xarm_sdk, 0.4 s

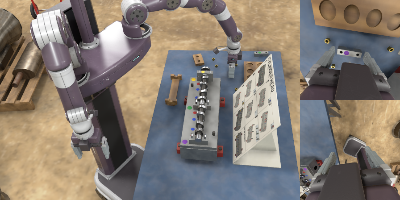R 283 -332 231, 1 0 -100, -79 -61 0, 94. L 329 574 29, 0 -1 -100, 48 -88 1, 91. Base. Camera 1013 -668 1196, -53 48 -69, 75 65 -12
right.set_servo_cartesian([283.3, -332.5, 231.2, -179.8, -0.4, -52.6])
right.set_gripper_position(850)
left.set_servo_cartesian([328.8, 574.3, 29.4, 179.7, 0.3, 28.4])
left.set_gripper_position(823)
base.move(0.0, 0.0, 0.0)

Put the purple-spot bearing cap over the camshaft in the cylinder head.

right.set_servo_cartesian([283.2, -332.6, 231.2, -179.8, -0.4, -52.6])
left.set_servo_cartesian([328.7, 574.4, 19.4, 179.8, 0.2, 28.4])
base.move(0.0, -0.2, 0.0)
